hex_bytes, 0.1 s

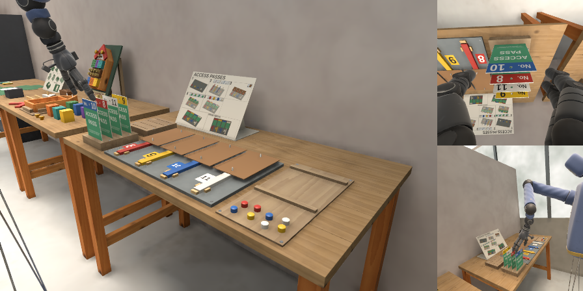R -549 217 1223, 26 92 29, -66 -5 75, 141, tips 0 -83 177, 15 81 178, -15 81 178. Base. Camera 444, 0 35 94, 100 1 0

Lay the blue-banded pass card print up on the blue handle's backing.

7FD80182C800800800129800800800800800800800800800800800800
